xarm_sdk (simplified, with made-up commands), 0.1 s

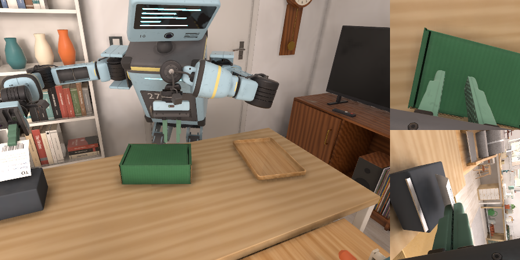R 669 -318 154, 77 50 -39, 33 21 92, 0. L 524 114 133, 25 4 -97, 19 -98 0, 28. Base. Camera 1199 280 494, -89 -12 -43, -14 99 2
right.set_servo_cartesian([668.7, -318.3, 154.1, 113.2, -0.1, 122.7])
right.set_gripper_position(1)
left.set_servo_cartesian([523.5, 114.2, 133.3, 179.7, -14.6, 11.1])
left.set_gripper_position(217)
base.move(0.0, 0.0, 0.0)

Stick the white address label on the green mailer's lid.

right.set_servo_cartesian([649.0, -285.9, 169.7, 116.6, 0.0, 134.8])
left.set_servo_cartesian([523.7, 114.5, 133.5, 179.7, -14.6, 11.1])
base.move(-0.1, 0.1, 0.0)
